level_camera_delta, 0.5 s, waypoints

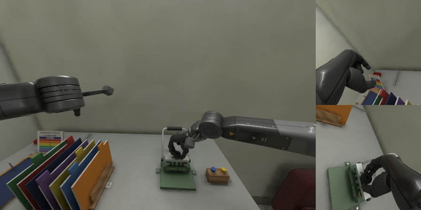R 89 375 365, 0 100 1, -71 -1 70, 27, tips 14 27 124, 24 70 126, 6 68 126, -10 43 56, -22 42 51. L -323 160 382, -37 82 43, 53 57 -63, 18, tips 15 -24 125, 15 -69 126, 6 -44 74, -10 -40 66, -22 -39 60. Base. Camera 490, 0 35 94, 100 0 0

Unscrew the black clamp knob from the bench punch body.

R500502498498555499513t501493500i500506500m500506499r500497504l500499503 L500500500t500500500i499499500m500500500r500500500l500500500 B500500500
